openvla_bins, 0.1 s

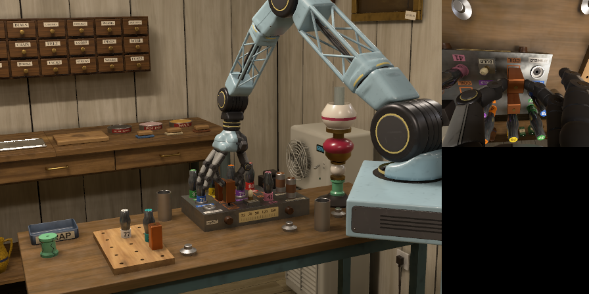R 29 115 1931, -4 99 16, -92 3 -38, 26, tips 0 -25 175, 30 95 176, 0 24 177, -30 97 176. Base. Camera 669, -3 -98 -21

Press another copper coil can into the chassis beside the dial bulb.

128 130 129 128 128 128 19 128 128 128 128 128 128 128 128 128 128 128 128 128 128 128
